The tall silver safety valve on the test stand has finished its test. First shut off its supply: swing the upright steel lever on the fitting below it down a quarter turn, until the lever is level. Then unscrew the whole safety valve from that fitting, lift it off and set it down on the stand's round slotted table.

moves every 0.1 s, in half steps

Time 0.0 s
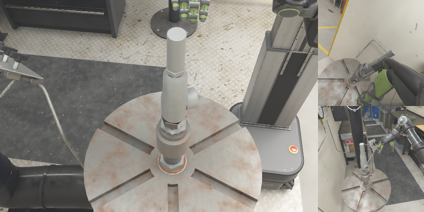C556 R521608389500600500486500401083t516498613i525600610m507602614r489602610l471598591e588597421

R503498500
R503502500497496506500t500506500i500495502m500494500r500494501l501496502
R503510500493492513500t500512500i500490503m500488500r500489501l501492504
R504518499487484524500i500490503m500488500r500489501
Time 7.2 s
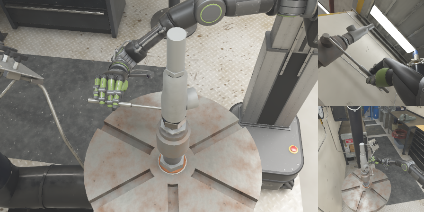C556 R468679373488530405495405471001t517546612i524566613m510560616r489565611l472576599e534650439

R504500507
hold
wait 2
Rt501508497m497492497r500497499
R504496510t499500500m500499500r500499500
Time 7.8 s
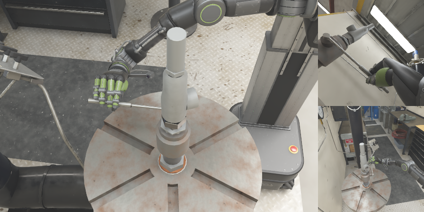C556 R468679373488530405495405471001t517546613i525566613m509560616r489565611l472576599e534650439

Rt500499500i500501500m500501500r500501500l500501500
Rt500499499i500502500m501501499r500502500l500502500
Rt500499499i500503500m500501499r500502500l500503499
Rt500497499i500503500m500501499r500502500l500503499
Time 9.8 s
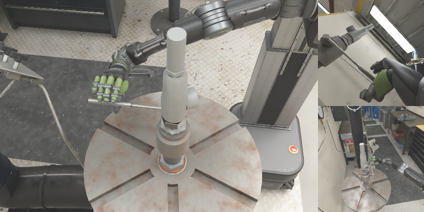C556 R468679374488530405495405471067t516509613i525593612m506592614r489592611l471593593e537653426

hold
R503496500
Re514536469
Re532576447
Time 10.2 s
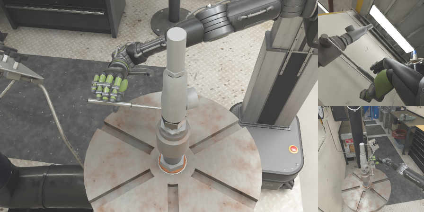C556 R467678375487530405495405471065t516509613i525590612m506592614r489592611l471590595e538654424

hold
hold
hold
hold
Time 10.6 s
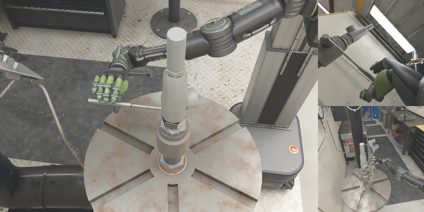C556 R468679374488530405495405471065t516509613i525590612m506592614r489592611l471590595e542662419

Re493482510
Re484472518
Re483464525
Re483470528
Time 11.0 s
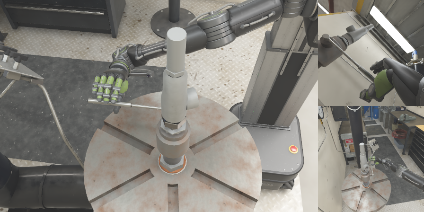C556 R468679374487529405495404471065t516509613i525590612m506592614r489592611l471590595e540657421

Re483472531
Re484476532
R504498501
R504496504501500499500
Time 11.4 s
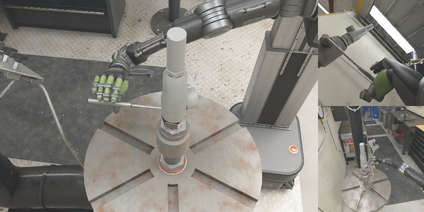C556 R468679374487529405495404471065t516509613i525590612m506592614r489592611l471590595e537652427

R507492518501500493500e490472535
R511482534502498487500e490454535
R518468553500498475500e500438520
R526454561502496462500
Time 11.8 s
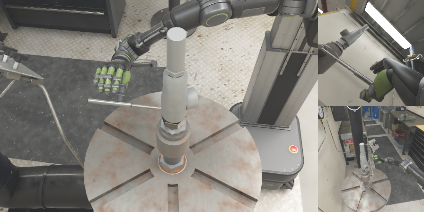C556 R470675381492531405484406470065t516509613i525590612m506592614r489592611l471590595e536644431

R535436547499496448500
R541424527499496439500
R542416503499498434500
R545416486501496432500
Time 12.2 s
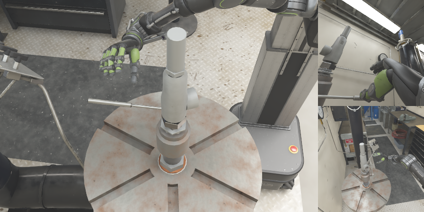C556 R477661386506532405448420470065t516509613i525590612m506592614r489592611l471590595e544626427

R546416475499496431500
R548414472499496431500e577422475
R551410469501496432500e585430478
R554408467501496432500e589436485
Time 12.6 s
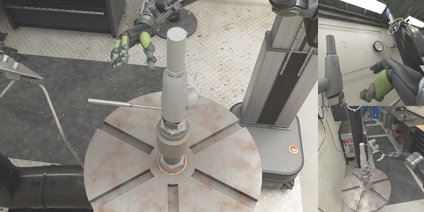C556 R487644380522525406418453468065t516509613i525590612m506592614r489592611l471590595e559610422

R556408465502496434500
R556408462501498435500
R556416454499498442500
R557426441499500450500
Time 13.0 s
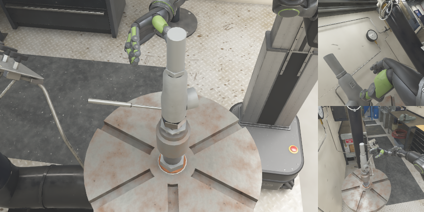C556 R498627372532514406406490467065t516509613i525590612m506592614r489592611l471590595e577600422

R552454427500504469500
R545478417500510486500
R538496416499516496500
R532500424500520500500
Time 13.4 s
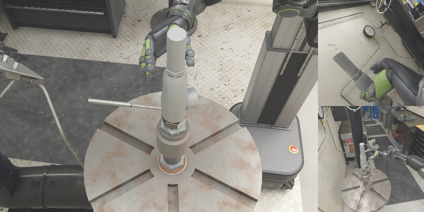C556 R505623358527510404404500472065t516509613i525590612m506592614r489592611l471590595e591599418

R525498442500526500500e558510482
R519498465500530500500e554504495
R512498483500528500500e541498508
R507498493500524500500e531496512
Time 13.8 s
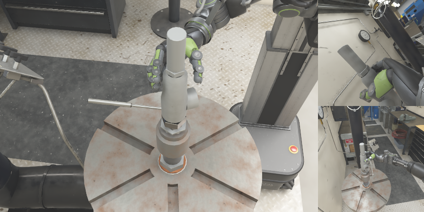C556 R508623349508511401400500492065t516509613i525590612m506592614r489592611l471590595e601600416

R503498497500520500500e523496512
R504498499500516500500
hold
R506498500500504500500
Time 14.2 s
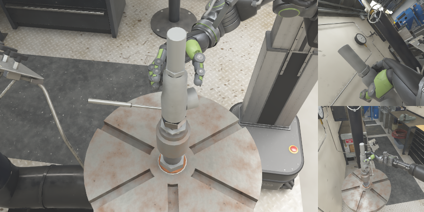C556 R508623349499511401400500501065t516509613i525590612m506592614r489592611l471590595e605600417

hold
R501500501
hold
Rt500504500m500495500r500495500l501498501
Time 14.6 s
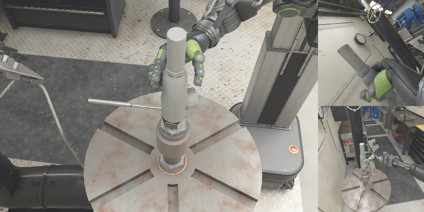C556 R508623349498511401400500502065t516509613i525590612m506592614r489592611l471590595e605600417

hold
Rt500504500m500495500l500497501
Rt500504500m500495500r500496500l500496501
Rt500504500m500495500r500495500l500497501
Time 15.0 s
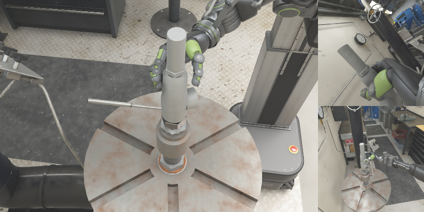C556 R508623349498511401400500502057t516514613i525590612m506585614r489586611l472586596e605600417

Rt500504500i500503500m500495500l500500501
Rt500504500i500505499m500495500r500501500l500501500
Rt500504500m500501500l500498501
Rt500504500l500496501
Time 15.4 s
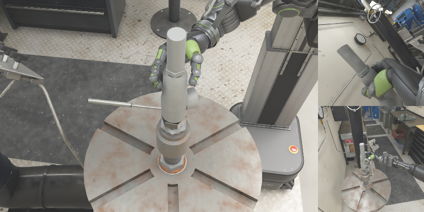C556 R508623349498511401400500502054t516518613i525594612m506583615r489586611l472586596e605600417

Rt500504500m500501500l500496501
Rt500504500l500497501
Rt500504500l500503499
hold
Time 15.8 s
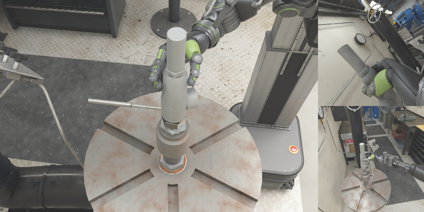C556 R508623349498511401400500502052t516522614i525595611m506584615r489587611l472583597e605600417

Rt501506499i500496501m500498500r500499500l500501500
Rt502522493i499488502m500493499r500497500
Rt504536485i499481502m500488498r500495500
R501498501500496500500t505538483i499481501m500487498r500494500l500498500
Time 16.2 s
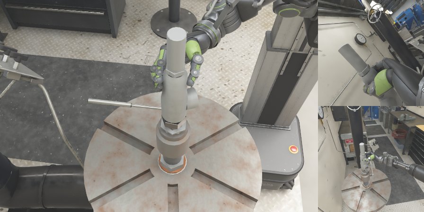C556 R508623349499511401400500501042t516526613i524585613m506584614r489587611l472585597e605600417

R497498503500488500500t505538482i499484500m500484497r500492500l500497501
R496496504500476500500l500498500
R496496504500466500500i500487500r500492500l500501500
R496496501499456499500l501497501
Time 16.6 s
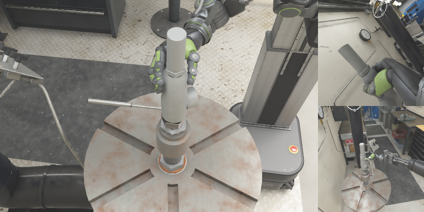C556 R508623349515511402401500485041t516525613i524582613m507582614r489585611l472583597e598597420

R496496501497450500500t506540481i500489500r500493500l500497501
R496494501499444501500
R494494500500440500500
R496494499500440500500
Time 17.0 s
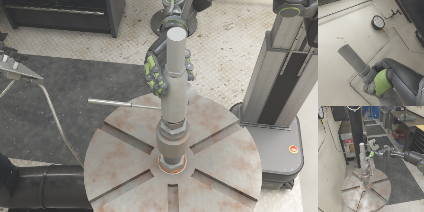C556 R508623349544511411411500455041t516525613i524582613m506582614r488585611l472582597e581597424

R496496499500440500500
R497496497499442501500
R497496497500444500500
R499496496500448500500
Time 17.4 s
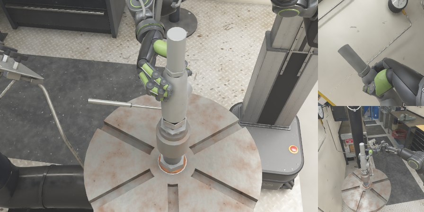C556 R508623349575511435434500425041t516525613i524582614m506582614r488585611l472582597e562606424

R499496496500454500500
R500496497500464500500
R500496497500472500500
R501496499500482500500
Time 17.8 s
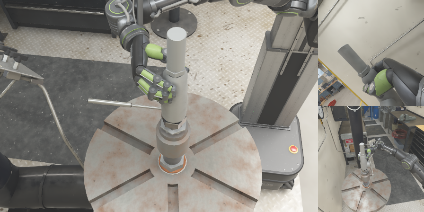C556 R508623350590511458458500409041t516525613i524582614m506582614r488585611l472582597e549620422

hold
hold
hold
R503498500
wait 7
Rt506539482i500490500m499488498
Rt503520494i500495500m500494499r500497500l500499500
R503496500500500500500t500499500i499500500m501500500r500501500l500501500
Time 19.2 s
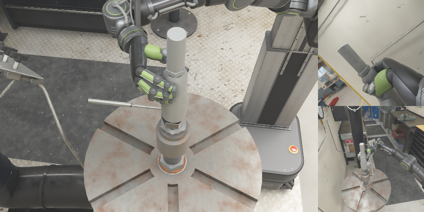C556 R508623350591511460459500409041t516525613i524582614m506582614r488585611l472582597e547623422

R503494500i500501500m500501500
Rt500499500i500502500m500502500r500502500l500502499
Rt500499500i500502500m500503500r500503500l500503499
Rt500498499i500503499m500504500r500504500l500504499
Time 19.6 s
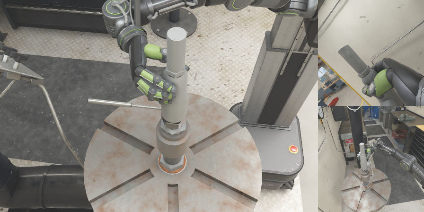C556 R508622349591510460459500409047t515521614i524584613m506584614r488587611l472582597e547623422

Rt501488499i501510498m500509500r500508500l499509497
Rt501486499i501512497m500508500r500508500
Rt501490500i501513497m500505500r500504500l500505498
Ri501506498m500500501r500499500l500501500
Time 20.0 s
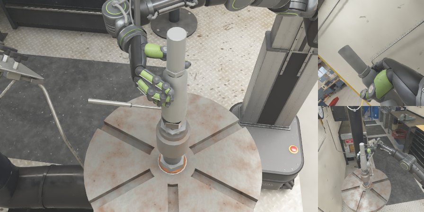C556 R508622349591511460459500409065t516511613i524591612m506592614r488595611l471590595e547623422

Ri500502500r500497500
Ri500498500m500499500
Ri500498501
Ri500497501
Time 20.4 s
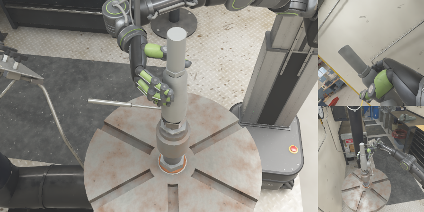C556 R508622349591510460459500409068t516508613i525594612m506591615r488592611l471590595e547623422

R503500500500504500500t500501500
R503500500500512500500
R504498501500520500500
R506496503500528500500
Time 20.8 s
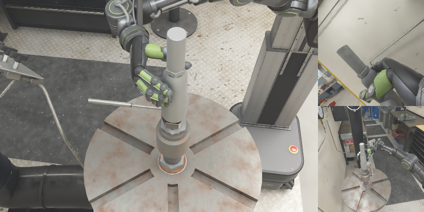C556 R507623349588510454453500412066t516509613i525591612m506591614r488592611l471590595e551618423

R506496503500536500500
R504496501500542500500
R504496501501548501500
R507496501501554501500
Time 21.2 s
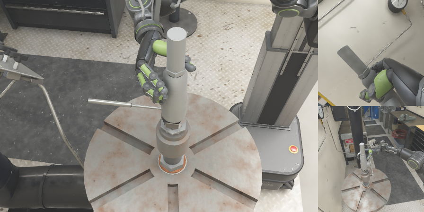C556 R507622348572510431431500428066t516509613i525591612m506591614r488592611l471590595e563605424

R508498503501558501500
R508498503500564500500
R508500503500566500500
R508500503500566500500
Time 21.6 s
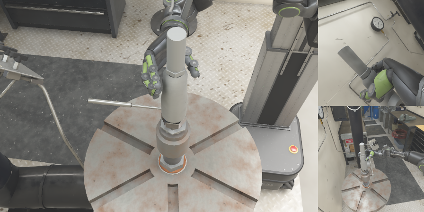C556 R507622349537510408407500462066t516509613i525591612m506591614r488592611l471590595e583596425

R510502502501560499500
R508502500501552499500
R507502499501540499500
R506500497500530500500
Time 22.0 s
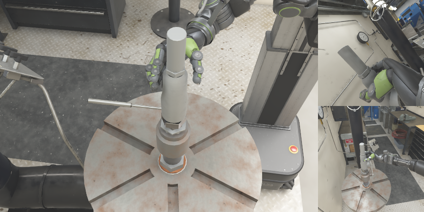C556 R507622349502511401400500498066t516509613i525591612m506591614r488592611l471590595e601597421

R503500497500518500500
R503500497500508500500
hold
hold
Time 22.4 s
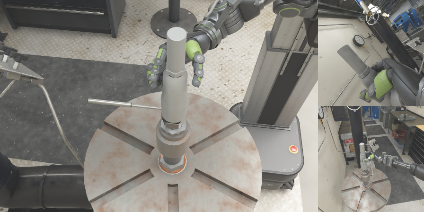C556 R507622349494511401400500506066t516509613i525591612m506591614r488592611l471590595e605599419

hold
hold
R504496501
R504496501
R504496501
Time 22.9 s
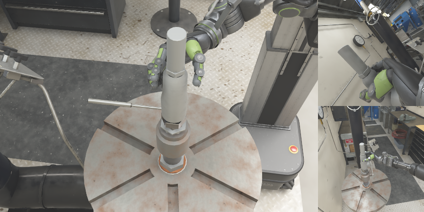C556 R507622349494511401400500506066t516509613i525591612m506591614r488592611l471590595e605599419

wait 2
R503498500t500502500m500499500r500499500l500501500
Rt500506500i500495501m500495500r500494500l500498501
Rl500497501
Rt500505500i500495501m500495500r500494500l500496502
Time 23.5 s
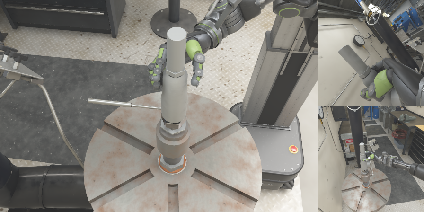C556 R507622349494511401400500506059t516513613i525588613m506588614r488588611l472589595e605599419

Rt500504500i500495500m500495500r500494500l500497501
Rt500504500i500495500m500495500r500494500l500499500
Rt500504500i500497500m500495500r500494500l500498501
Ri500502500m500495500r501500500l500499500
